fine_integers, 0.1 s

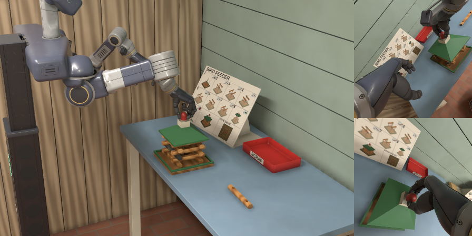R 535 -79 215, -1 0 -100, 98 -20 -1, 19, tips 15 30 124, 23 64 125, 5 64 125, -10 41 58, -21 40 52. L 450 160 298, 0 0 -100, -94 34 0, 60, tips 15 -9 125, 24 -84 126, 6 -85 125, -10 -40 66, -21 -39 60. Base. Camera -256 -1772 1021, 38 84 -40, 91 -41 1
53501,-7893,21531,-24277,-19896,78,1860,1510,3019,12408,2341,6365,12481,537,6393,12458,-1004,4088,5773,-2130,4034,5242,44950,16041,29761,-18002,25733,36,6030,1510,-907,12453,2368,-8418,12557,585,-8454,12535,-992,-4000,6592,-2120,-3899,5996,0,0,0

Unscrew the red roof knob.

53627,-7851,21579,-19694,-24396,-25,404,1610,5419,11508,2172,5246,12128,542,5356,12039,-1040,4119,5715,-2130,4134,5142,44976,16006,29751,-18004,25731,42,6020,1526,-884,12452,2374,-8437,12557,581,-8474,12538,-995,-4004,6566,-2092,-3901,6007,-15,-15,0
